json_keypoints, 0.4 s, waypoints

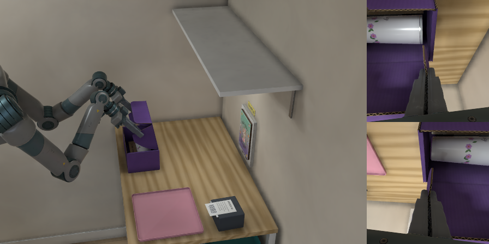R 659 -92 1066, 60 -29 -75, 46 89 2, 2. L 730 106 1067, 62 -15 -77, 21 98 -2, 2. Base. Camera -90 -1737 2200, 44 74 -51, 86 -51 0
{"right": {"points": [587.8, -57.3, 1155.5, 654.1, -102.2, 1065.4, 664.3, -82.4, 1065.8]}, "left": {"points": [655.4, 124.1, 1160.1, 731.9, 117.1, 1067.2, 727.3, 95.3, 1067.8]}, "base": [0.0, 0.0, 0.000]}

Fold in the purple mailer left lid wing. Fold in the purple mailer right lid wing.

{"right": {"points": [561.4, -47.9, 1120.7, 640.8, -98.1, 1045.0, 651.8, -76.4, 1046.0]}, "left": {"points": [627.9, 132.4, 1122.8, 719.7, 120.5, 1045.5, 714.3, 96.7, 1046.7]}}
